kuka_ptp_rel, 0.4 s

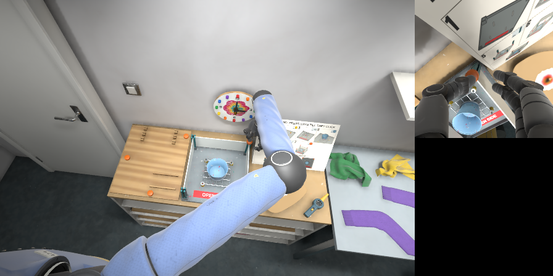R joints 98 54 -123 68 -66 14 -125, 830 -672 174, 1 1 -100, -64 -77 -1, 35, tips 0 -28 175, 15 29 178, -15 29 179. Torso joints 858. Base. Camera 131 -499 1312, 52 6 -85, 11 -99 0

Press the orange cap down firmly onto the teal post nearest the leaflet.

PTP_REL {A1 -0.53, A2 -0.28, A3 0.02, A4 -0.53, A5 0.34, A6 0.17, A7 -0.09}
GRIP(39.6)
SET_thumb({thumb_x 0.0, thumb_y -2.3, thumb_z 0.7})
